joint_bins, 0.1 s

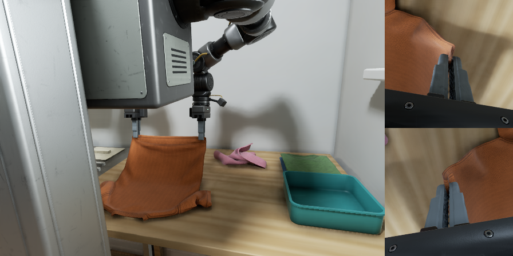R joints 92 8 -116 86 -67 14 78, 499 -94 151, -17 0 -99, -99 0 17, 4. L joints 93 21 -117 92 -67 12 70, 499 191 151, -18 0 -98, 98 0 -18, 4. Torso joints 844. Base. Camera -300 -298 388, 93 28 -24, 28 -96 -5

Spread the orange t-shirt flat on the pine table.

126 126 126 121 129 129 124 15 126 126 127 122 129 129 125 15 128 128 128 128
